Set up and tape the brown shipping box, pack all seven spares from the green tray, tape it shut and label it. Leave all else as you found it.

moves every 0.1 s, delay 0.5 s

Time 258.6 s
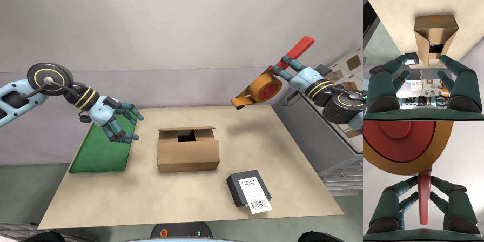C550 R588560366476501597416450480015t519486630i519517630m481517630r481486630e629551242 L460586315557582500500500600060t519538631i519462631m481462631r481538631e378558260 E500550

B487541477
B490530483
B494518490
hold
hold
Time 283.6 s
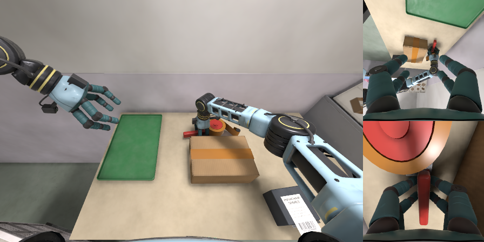C550 R525652358501600500518500402017t519485631i519517631m481517630r481484631e569574299 L447571317556582513477500597061t518538631i519461631m481462631r481538631e375553252 E500550

R501494499i500499500m500499500
R502484499500500501500
R502467499
R502449499
R501433497
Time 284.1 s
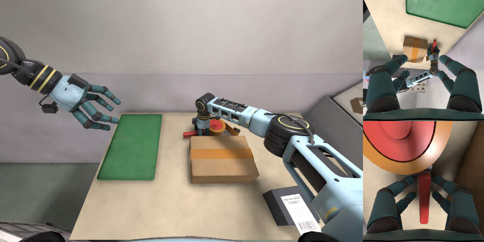C550 R525652358501600500518500402037t519474631i519527631m481527631r481475631e569574299 L447571317556582513477500597061t518538631i519461631m481462631r481538631e375553252 E500550

R500423494e516465503
R499419486
R498419475
R497421466
R496422461
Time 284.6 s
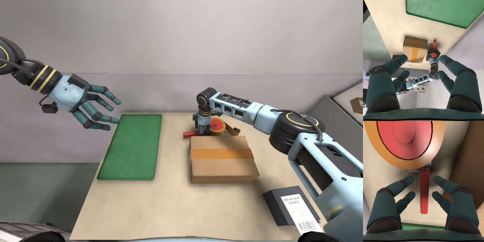C550 R525643358500600501518500402036t519474631i519526631m481526631r481474631e573570300 L447571317556582513477500597061t518538631i519461631m481462631r481538631e375553252 E500550

R497436467
R498461479
R500483491
hold
R501499499
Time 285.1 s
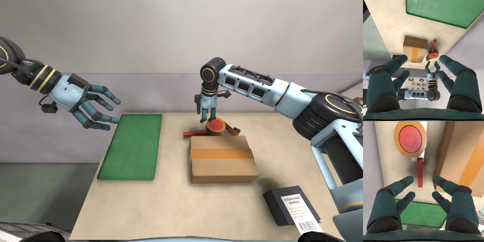C550 R524609351500600501518501402036t519474631i519526631m481526631r481474631e582556300 L447571317556582513477500597061t518538631i519461631m481462631r481538631e375553252 E500550

hold
hold
hold
hold
R502499499
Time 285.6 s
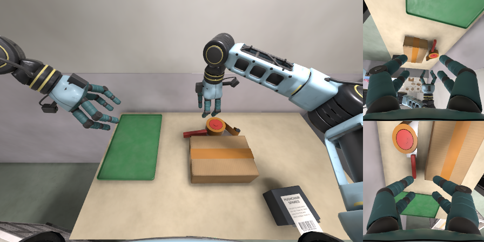C550 R523592344500600501518501402036t519474631i519526631m481526631r481474631e585550299 L447571317556582513477500597061t518538631i519461631m481462631r481538631e375553252 E500550

hold
hold
hold
hold
R501495499e499492500 L501495499e500495501
R501487499e499484500 L501487499e500487501
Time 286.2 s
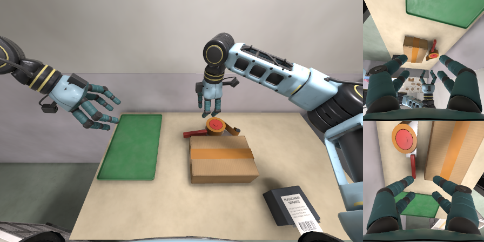C550 R524592343500600500518500402036t519474631i519526631m481526631r481474631e585550299 L447571317556582513477500597061t518538631i519461631m481462631r481538631e375553252 E500550

R501478499e499478500 L501477498e501481502
R501474498e499478501 L501473498e501480504
R501472498e498476501 L501472498e501478504
R501473499e498475501 L501473499e501477503
R501475499e499475501 L501475499e500476502
R501475499e499474500 L501474499e500475501
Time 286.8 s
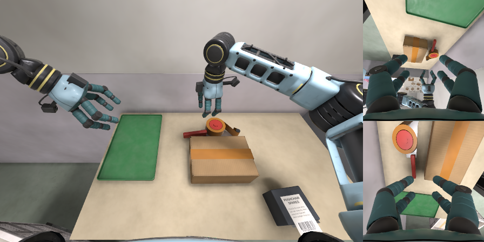C550 R524592343500600500518500402036t519474631i519526631m481526631r481474631e585549298 L447571317556582513477500597061t518538631i519461631m481462631r481538631e375553252 E500550

R501475498e499476500 L501475499e501475501
R501478498e499479501 L501478498e501478501
R501486498e500482500 L501486498e500481499
Re499491501
L501498499
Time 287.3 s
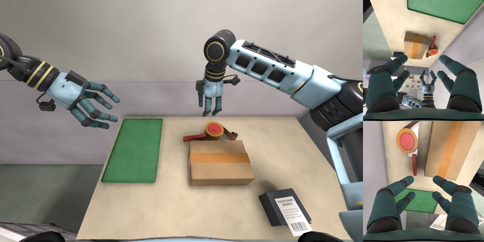C550 R524591343500600500518500402036t519474631i519526631m481526631r481474631e585548299 L447569317556582513477500597061t518538631i519461631m481462631r481538631e375553253 E500550

R501499499
hold
hold
hold
B500499500
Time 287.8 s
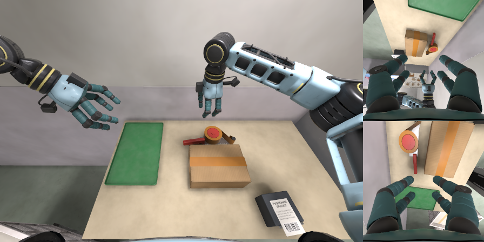C550 R524593343500600500518500402036t519474631i519526631m481526631r481474631e585549299 L447571317556582513477500597061t518538631i519461631m481462631r481538631e374553252 E500550

B498493500
B495482500
B491470500
B488460500
B486452500
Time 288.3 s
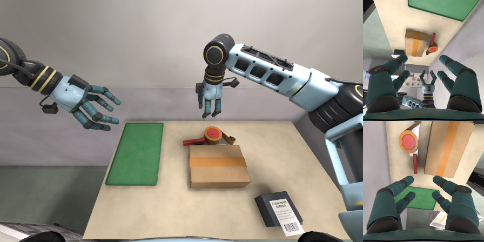C550 R524593343500600500518500402036t519474631i519526631m481526631r481474631e585550299 L447572317556582513477500597061t518538631i519461631m481462631r481538631e374553252 E500550

B484445500
B483440500
B482437500
B482437499
B482439499
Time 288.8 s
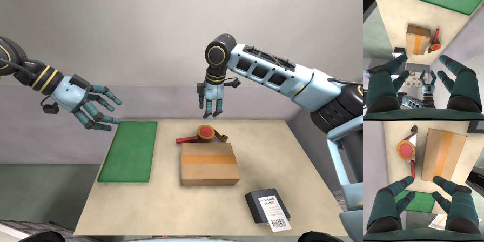C550 R525593343500600500518500402036t519474631i519526631m481526631r481474631e585550298 L449572317556582513477500597061t518538631i519461631m481462631r481538631e373553252 E500550

B483442500
B485448500
B488456500
R497500500 B490466500
B493477500
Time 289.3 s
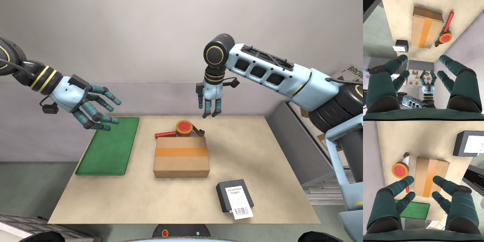C550 R524593343500600500518500402036t519474631i519526631m481526631r481474631e582550299 L447572317556582513477500597061t518538631i519461631m481462631r481538631e371553252 E500550

B496488500
hold
hold
hold
hold
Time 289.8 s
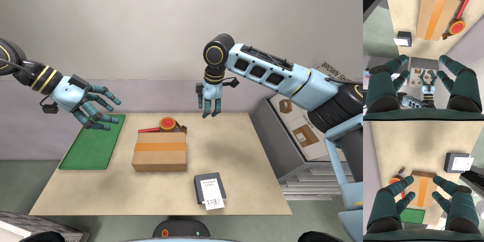C549 R523593344500600500518500402036t519474631i519526631m481526631r481474631e582550299 L447571317556582513477500597061t518538631i519461631m481462631r481538631e371553252 E500550

hold
hold
hold
hold
R498503498500501502500t500501500i500499500m500499500r500501500 L500504499499498501500t500499500i500501500m500501500r500499500
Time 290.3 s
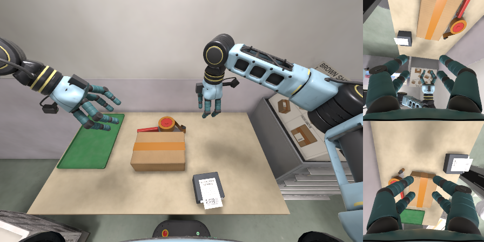C550 R524593343500600500518500402036t519474631i519526631m481526631r481474631e586550298 L448572317556582513477500597061t518538631i519461631m481462631r481538631e375553252 E500550

R489520490498507513500t500505500i500495500m500495500r500505500 L499524502494486505500t500488500i500512500m500512500r500488500
R480539481496515526500 L498546505489472509500
R474548473494521535500t500505500i500495500m500495500 L497562507485461512500t500488500i500512500m500512500r500488500
R474547468492525538500t500507498i500489497m500489497r500511497 L497568508484457514500t500487500i500513500m500512500r500488500
R475540464491527538500t500501500i500499500m500499500r500501500 L497570508483456514500t500487500i500513500m500512500r500488500
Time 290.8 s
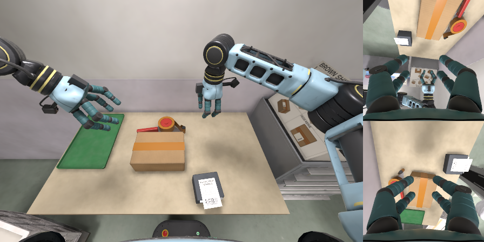C550 R524593343500600500518500402036t519474631i519526631m481526631r481474631e585550299 L447572317556582513477500597061t518538631i519461631m481462631r481538631e374553252 E500550

R476534461489528537500e538536459 L496571509484456515500t500488500i500513500m500513500r500488500
R479527459488529536500t500498501 L495571509484456515500i500507500m500506500r500494500
R483522457486530535500m500502501r500498501 L495572509484456515500i500506500m500506500r500494500
R488519456485531533500 L495571510483456515500t500496498i500505498m500504498r500496498
R493517455484531532500 L496567509484459514500t500492497i500512495m500512496r500489496e528527534
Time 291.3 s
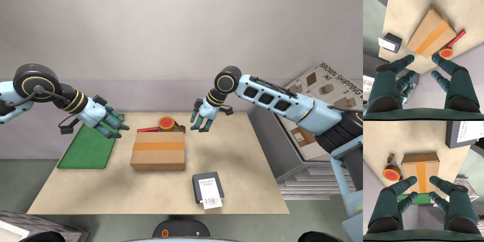C550 R513609334461592498493495400019t519482630i519517630m481517630r481482630e595563292 L445594320536591518436511576028t519521632i519477632m481477631r481523631e375556253 E500550

R497515455484532531500 L497548506489471511500t500500499i500501500m500502500r500498500
R500514456484532529500 Lt500502501
R501511458486528526500
R501509461488523522500
R503508466489521519500 L500500498501499500500i500499500
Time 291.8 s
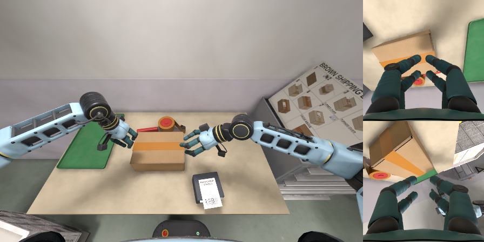C550 R504620318423563510461465415024t519480631i519520631m481520631r481480631e610576274 L442625325508600506402507518005t519510631i519489631m481488631r481512631e382567266 E500550

R507511469489522518500 L500500499
R512514470489524517500
R515517468489525517500
R519521463488529518500
R524525457486533519500
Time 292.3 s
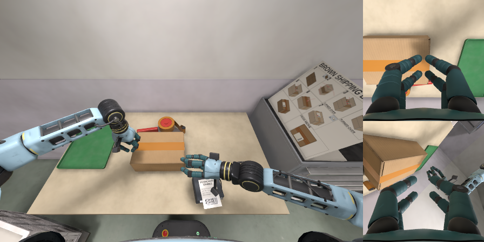C549 R504625301413535535450432446024t519480631i519520631m481520631r481480631e617584251 L441634326500600500400500499005t519511631i519489631m481490631r481511631e387572273 E500550

R530530451485537520500
R534533447485540520500
R536534444487541518500e457472441
R538535443488541516500e471480464
R538535446490539514500e479491480
